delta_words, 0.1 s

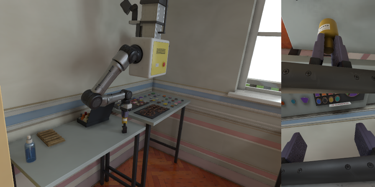R -10 57 1770, 0 100 0, -52 0 -86, 94. L -86 540 1303, 0 100 0, -77 0 64, 17. Base. Camera 1476, 2 26 97, 100 -7 0

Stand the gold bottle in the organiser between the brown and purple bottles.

R right 0 L right 6 up 35 away 36 tipaway 0 close 17 B500500500
